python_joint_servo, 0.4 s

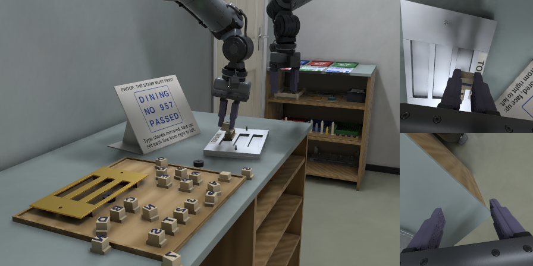R joints 33 70 -72 127 -69 -35 -7, 249 -311 113, 0 0 -100, -59 -81 0, 74. L joints 66 16 -112 105 -70 -37 99, 315 53 72, 13 3 -99, 97 19 14, 20. Torso joints 579. Base. Camera -116 1145 382, 41 -87 -28, -91 -42 -1
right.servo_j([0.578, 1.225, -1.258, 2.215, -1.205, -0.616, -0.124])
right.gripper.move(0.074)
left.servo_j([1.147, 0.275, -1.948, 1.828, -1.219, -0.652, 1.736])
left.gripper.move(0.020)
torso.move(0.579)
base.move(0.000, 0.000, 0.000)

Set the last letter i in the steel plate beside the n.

right.servo_j([0.578, 1.227, -1.257, 2.216, -1.204, -0.614, -0.125])
left.servo_j([1.114, 0.245, -1.975, 1.747, -1.147, -0.660, 1.674])
left.gripper.move(0.010)
